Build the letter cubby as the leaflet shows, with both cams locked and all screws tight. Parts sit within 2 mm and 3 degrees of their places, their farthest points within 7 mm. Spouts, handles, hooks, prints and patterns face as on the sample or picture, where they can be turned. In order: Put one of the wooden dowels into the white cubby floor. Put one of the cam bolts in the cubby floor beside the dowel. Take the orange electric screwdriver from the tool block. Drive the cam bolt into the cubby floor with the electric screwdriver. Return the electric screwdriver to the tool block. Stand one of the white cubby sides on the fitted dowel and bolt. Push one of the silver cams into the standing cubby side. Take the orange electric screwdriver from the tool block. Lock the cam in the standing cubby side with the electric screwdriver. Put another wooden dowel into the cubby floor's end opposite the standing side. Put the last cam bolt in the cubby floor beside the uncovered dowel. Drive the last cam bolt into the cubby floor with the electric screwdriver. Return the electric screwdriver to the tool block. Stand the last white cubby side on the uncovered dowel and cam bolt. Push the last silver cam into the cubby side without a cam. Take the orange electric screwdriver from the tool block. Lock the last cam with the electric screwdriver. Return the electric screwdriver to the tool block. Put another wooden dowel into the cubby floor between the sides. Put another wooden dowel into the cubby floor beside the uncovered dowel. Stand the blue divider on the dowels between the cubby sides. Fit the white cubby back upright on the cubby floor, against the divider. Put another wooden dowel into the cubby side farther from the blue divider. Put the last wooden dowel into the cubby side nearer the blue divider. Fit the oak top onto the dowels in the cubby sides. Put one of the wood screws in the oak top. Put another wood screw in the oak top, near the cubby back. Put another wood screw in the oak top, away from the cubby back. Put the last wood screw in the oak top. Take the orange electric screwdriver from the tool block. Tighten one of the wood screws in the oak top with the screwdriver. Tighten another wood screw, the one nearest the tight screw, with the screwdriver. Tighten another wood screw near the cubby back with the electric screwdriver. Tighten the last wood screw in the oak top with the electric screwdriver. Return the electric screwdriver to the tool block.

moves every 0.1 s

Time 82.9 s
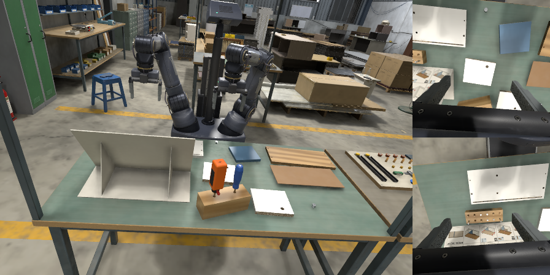C529 R444606507500600500600500502110e446556585 L536602489500600500600500502110e578557554

R501499501 L501499501
R501497501 L501498501
R501493501e500494500 L501493501e500494500
R501487501e500486500 L500487501e500486500
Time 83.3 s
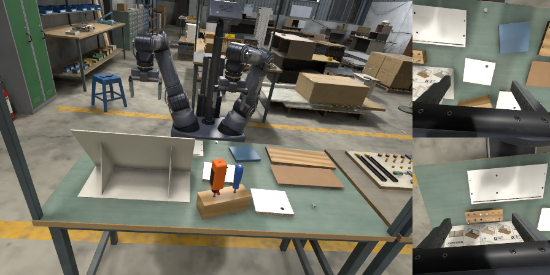C529 R444604507500600500600500502110e446555585 L536600489500600500600500502110e578557554

R500481501e500480500 L500481502e500480500
R500477501e500479499 L501477502e500479500
R501471501e500478499 L501471501e499479499
R501474501e500479499 L501474501e499479499
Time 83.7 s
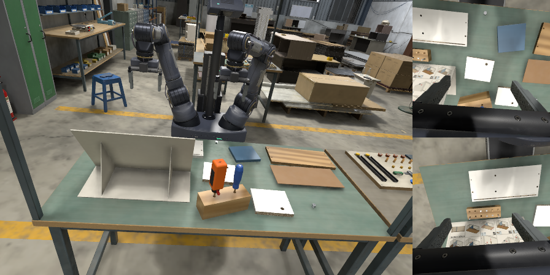C529 R444593507500600500600500502110e446546585 L536589489500600500600500502110e578548553

R501479501e500479500 L501479501e500479500
R501479501e500479500 L501479501e500479500
R501477501e500479500 L500478501e499479499
R501478501e501479500 L500478501e500479499
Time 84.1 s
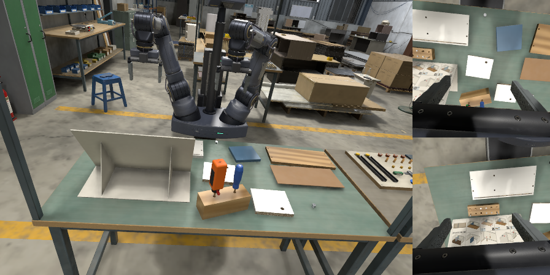C529 R444584507500600500600500502110e446537585 L535580489500600500600500502110e578538553

R501479501e501479500 L501479501e500479500
R500479502e500479500 L501479501e500479500
R501478501e500480500 L501479502e500480500
R501480501e500480500 L501480501e500480500
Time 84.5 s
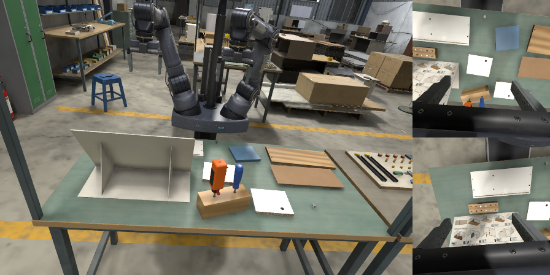C529 R444575507500600500600500502110e446528585 L536571489500600500600500502110e578529553

R501480501e500479500 L501480501e500480500
R501479501e500479500 L501479501e500479500
R501479501e500479500 L501479501e500479500
R501484501e500479500 L501484501e501479500
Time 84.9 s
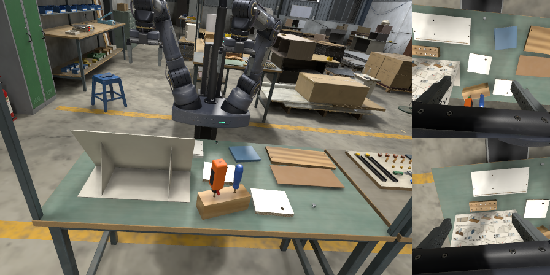C529 R444567507500600500600500502110e446519585 L535562489500600500600500502110e578520554

R500491502e500485501 L501491501e501485500
hold
R501498501
hold
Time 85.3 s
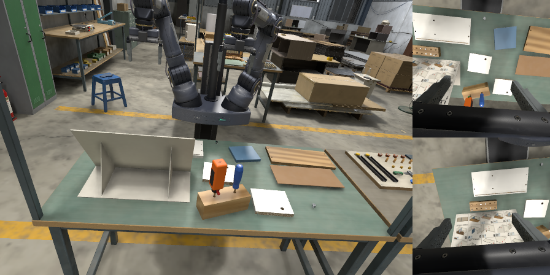C529 R444565507500600500600500502110e446515585 L536561489500600500600500502110e578516554

hold
hold
R502510491500500500460 L515499504
R503523480500500500460 L532499505
R504537475500500500460 L546499505
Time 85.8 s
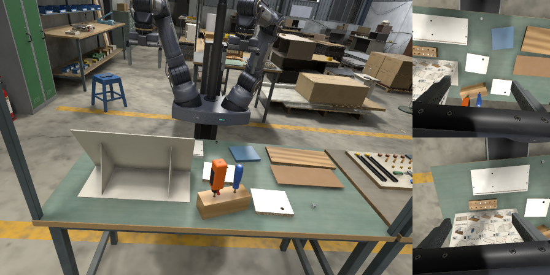C529 R445572501500600500600500502100e448514578 L544561491500600500600500502110e585515558

R504547477499500500460 L552499506
R503553479499500500460 L556499508
R503553482499500500460 L556499509
R503554482500500500460e500506469 L556499508
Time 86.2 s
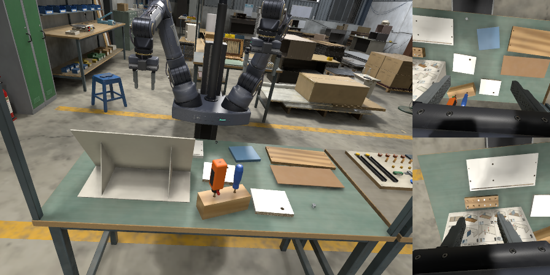C529 R446592493500600500600500502050e449515569 L565561493500600500600500502110e594514566

R502554482500500501472 L556499507
R501554482 L555499507
R502554483499500500500 L555499507
R503553483 L554499507
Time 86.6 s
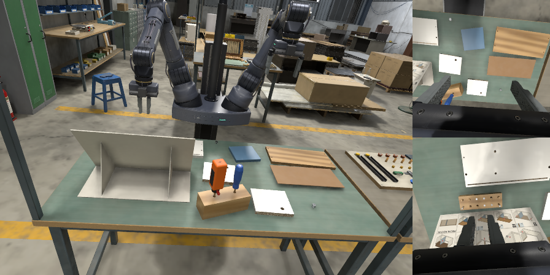C529 R447616485500600501600500502022e450520553 L589561497500600500600500502110e600514573

R502554482 L553499507
R502553481 L545499507
R502552480 L535499506
R502542482499501500500 L518499503
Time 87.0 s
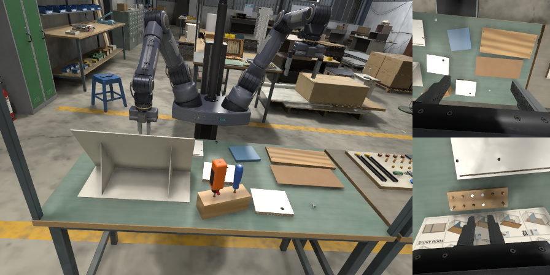C529 R448640476500600501600500502022e451530535 L609561499500600500600500502110e603514577

R502531485
R501516491 L500499502
hold
hold
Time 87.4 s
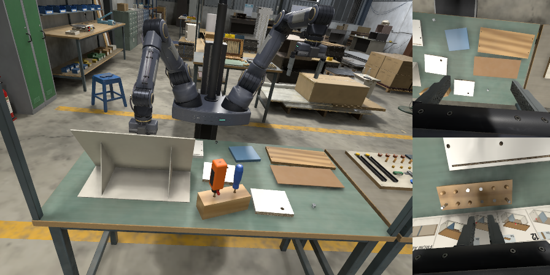C529 R449649472500600500600500501022e451536528 L610561500500600500600500502110e603514577

R500499501
hold
hold
hold
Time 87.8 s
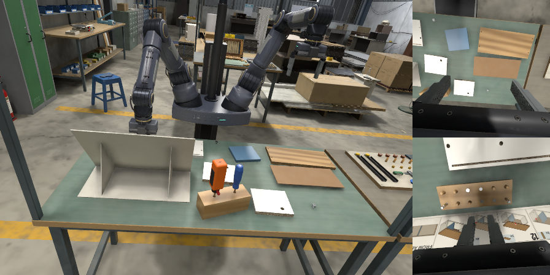C529 R449649472500600500600500501022e451536528 L610561500500600500600500502110e603514577

R500498502
hold
hold
hold
B496499500
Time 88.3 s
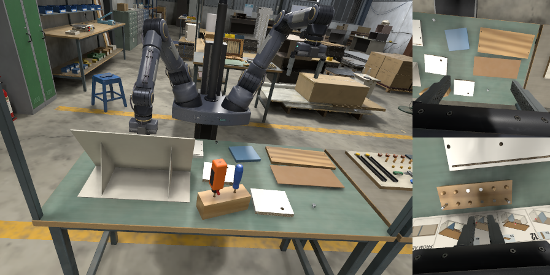C529 R449649472500600500600500501022e451535528 L610561500500600500600500502110e603514577

B484495500
B469490499
B459486499
B460486499
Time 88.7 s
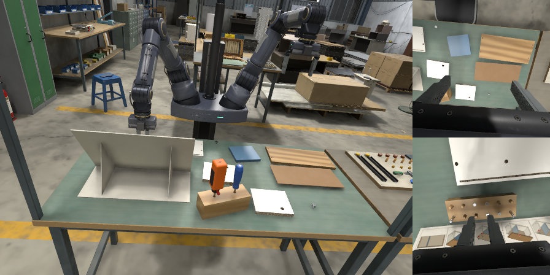C529 R445648484500600500600500501022e447535540 L606561511500600500600500502110e599514589

B468489499
B484495499
hold
hold
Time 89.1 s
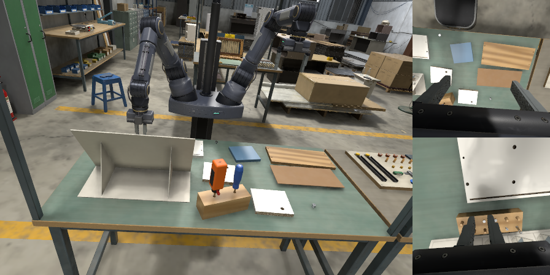C529 R441649492500600500600500501022e444536548 L603561519500600500600500502110e596515596

hold
hold
hold
hold
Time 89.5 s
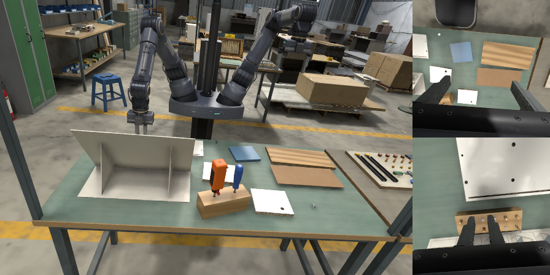C529 R441649492500600500600500501022e444535548 L603561519500600500600500502110e596514596

hold
R500500486
R500500472
R500501467
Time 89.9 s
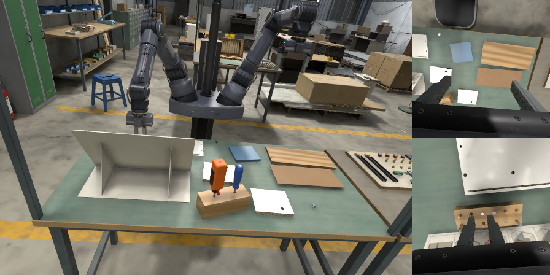C529 R441649485500600500600500501022e445539545 L603561519500600500600500502110e596514596

R500500471
R500500482
hold
hold
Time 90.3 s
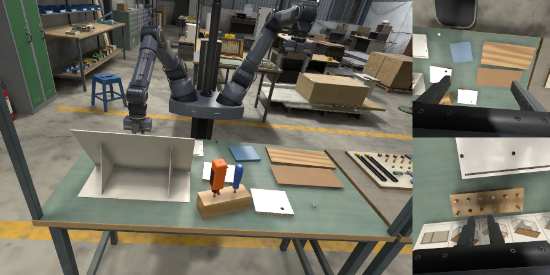C529 R442649477500600500600500501022e446544540 L603561519500600500600500502110e596514596

hold
R500509499
R500519497500499500500
R501523497
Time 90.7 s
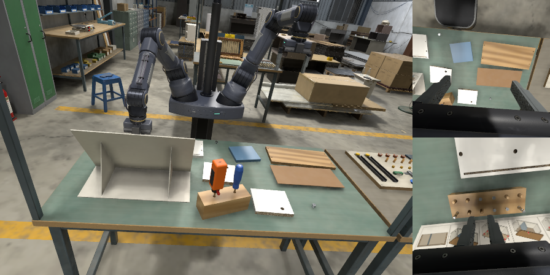C529 R442654476500600500600500501022e446546538 L603561519500600500600500502110e596514596

R501521499
R500518500 L500499502
R500516501
R500512501
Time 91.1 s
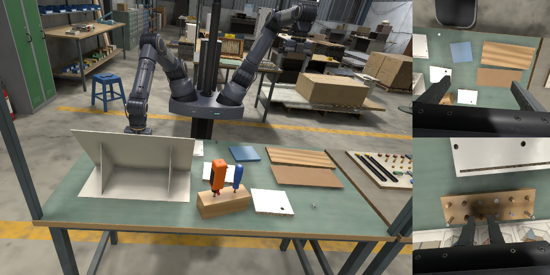C529 R442662476500600500600500502022e446552535 L603561519500600500600500502110e596514596

R500509501
hold
R500501501
R500499501500500500478
hold
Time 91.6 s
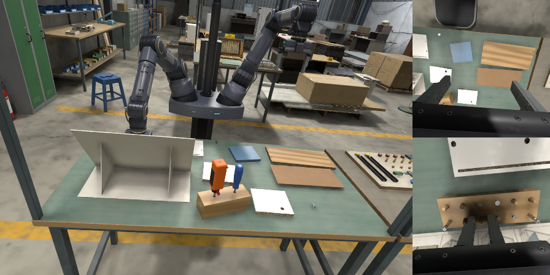C529 R442665476500600500600500502022e446553534 L603561519500600500600500502110e596514596

hold
hold
hold
hold
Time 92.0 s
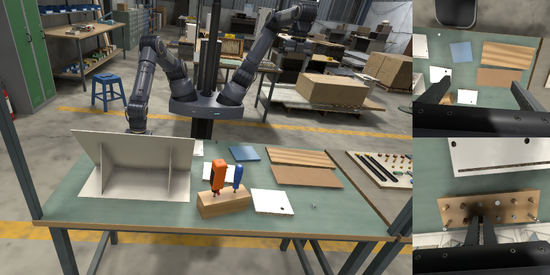C529 R442665476500600500600500502006e446553534 L603561519500600500600500502110e596514596

hold
R500500501
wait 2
R500486501
R502473502
R511465506
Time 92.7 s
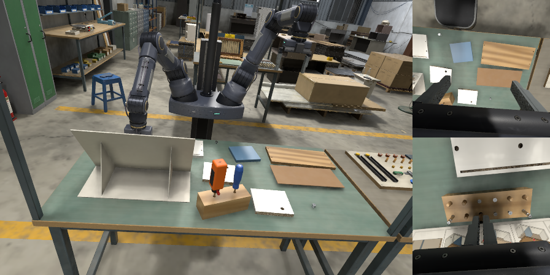C529 R443658476500600500600500502006e446550536 L603561519500600500600500502110e596514596

R522467511
R537472517
R549480522500500500500
R554486525
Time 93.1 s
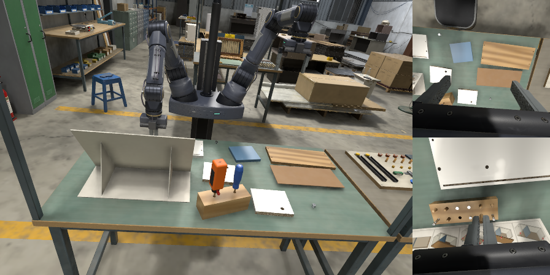C529 R460647484500600500600500502006e453538543 L603561519500600500600500502110e596514596

R555489526
R555492525
R556494525
R556497525
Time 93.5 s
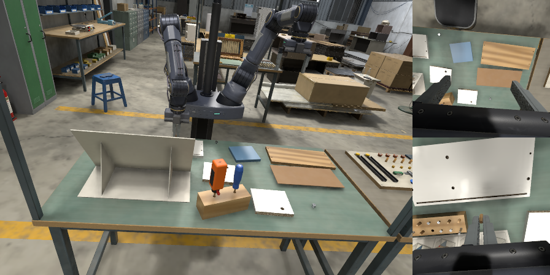C529 R484644496500600500600500502006e464531548 L603561519500600500600500502110e596514596

R556500526
R556504526
R555509525
R544518520
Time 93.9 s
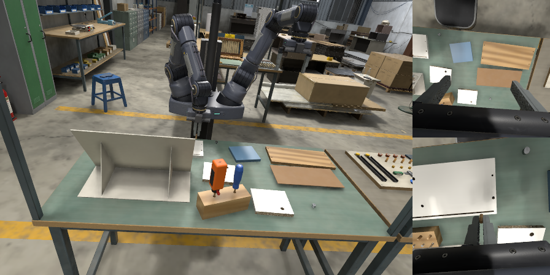C529 R508647506500600500600500502006e478529551 L603561519500600500600500502110e596514596

R533527515
R516529508
R505526503
R498515501
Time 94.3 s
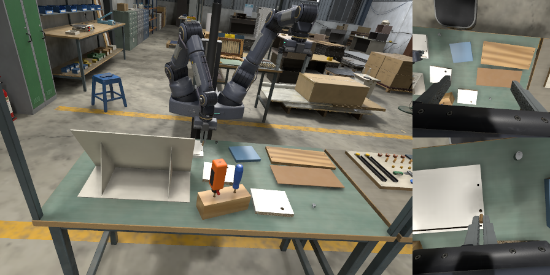C529 R514659509500600500600500502006e488535546 L603561519500600500600500502110e596514596

hold
R499499501499500500500
hold
hold
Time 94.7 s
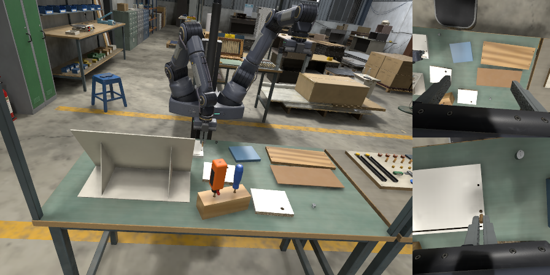C529 R514659509500600499600500502006e488536546 L603561519500600500600500502110e596514596

R499506500
R498512499
R498513500
R499510501
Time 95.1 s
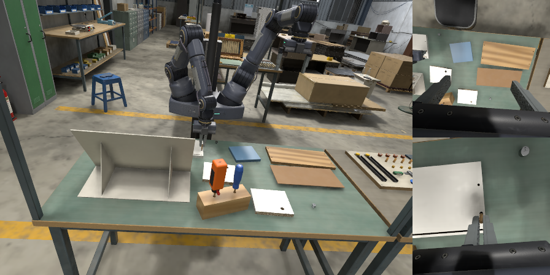C529 R514664509500600500600500502006e489538544 L603561519500600500600500502110e596514596

R500508501
R499506501
R499504501
hold
hold
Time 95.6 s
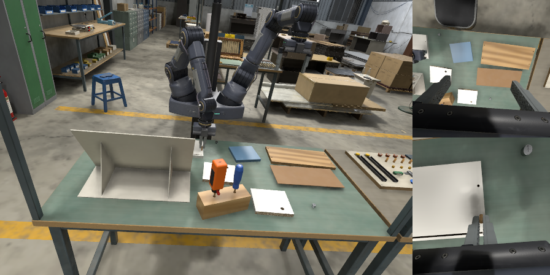C529 R514666509500600499600500502006e490540543 L603561519500600500600500502110e596514596

hold
R499504500
R499507501
R499509501
R499511501
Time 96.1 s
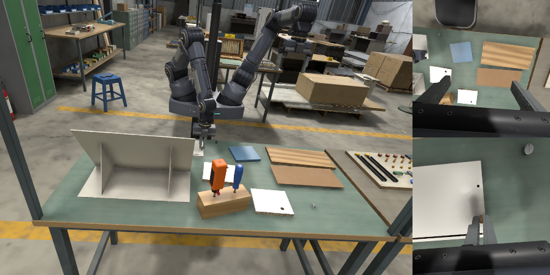C529 R514667509500600499600500502006e491541542 L603561519500600500600500502110e596514596

hold
R499508501501500500500
hold
hold
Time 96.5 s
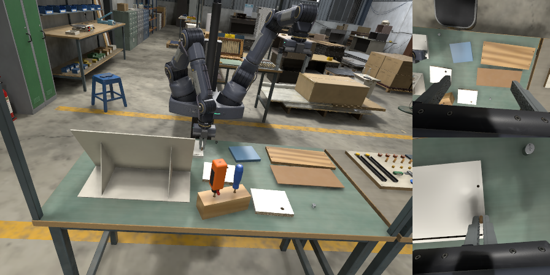C529 R514667509500600500600500502006e490542542 L603561519500600500600500502110e596514596

R499504501
R499500501500500500510
R499499501
hold
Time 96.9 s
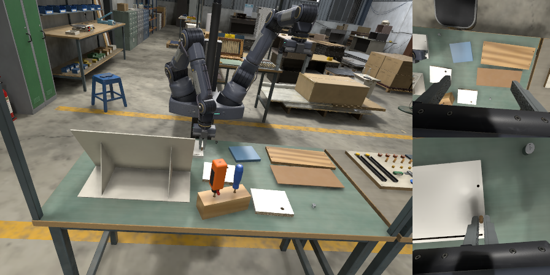C529 R514667509500600500600500502016e490541542 L603561519500600500600500502110e596515596

hold
R499497501
R498488500
R494478499500500499506
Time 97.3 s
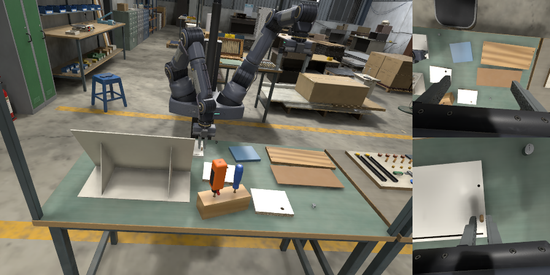C529 R514665509500600500600500502016e490540543 L603561519500600500600500502110e596515596

R481473494
R465473489
R453479485
R448485483
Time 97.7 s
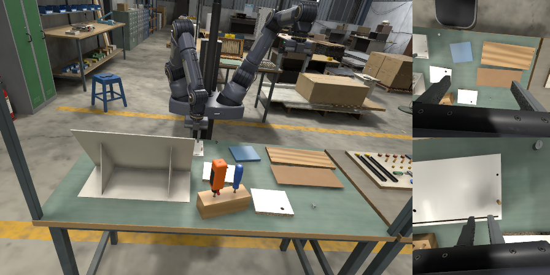C529 R501655504501600500600499502022e477534546 L603561519500600500600500502110e596514596

R446488481
R446490481
R445492481
R444493481
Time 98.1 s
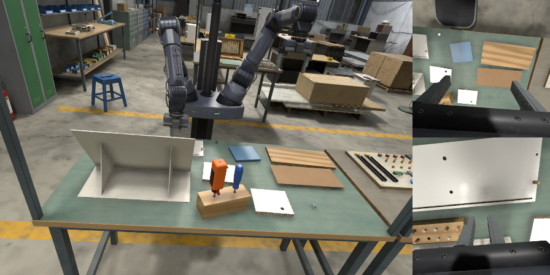C529 R477650495501600500600499502022e462534545 L603561519500600500600500502110e596514596

R446494482
R444494481
R446495482
R445496482
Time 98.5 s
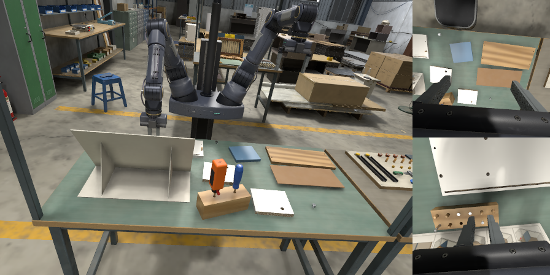C529 R454648486501600500600499502022e450537544 L603561519500600500600500502110e596514596

R446497481
R448497482
R454498485
R465499488
